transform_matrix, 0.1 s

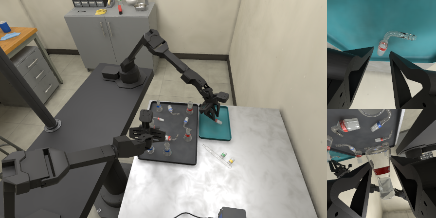R 352 45 130, -7 83 -55, -100 -8 0, 35. L 636 247 39, 50 -23 -83, 39 92 -2, 32. Camera 566 -437 819, -21 64 -74, 97 25 -5
right matrix: 0.046 -0.996 -0.071 0.352 -0.544 -0.085 0.835 0.045 -0.838 0.000 -0.546 0.130; gripper: 0.035
left matrix: -0.773 0.389 0.501 0.636 0.314 0.921 -0.230 0.247 -0.551 -0.020 -0.834 0.039; gripper: 0.032

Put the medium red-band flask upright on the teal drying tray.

right matrix: 0.046 -0.996 -0.072 0.352 -0.545 -0.085 0.834 0.045 -0.837 0.001 -0.546 0.130; gripper: 0.030
left matrix: -0.767 0.402 0.500 0.632 0.325 0.915 -0.238 0.246 -0.554 -0.020 -0.832 0.067
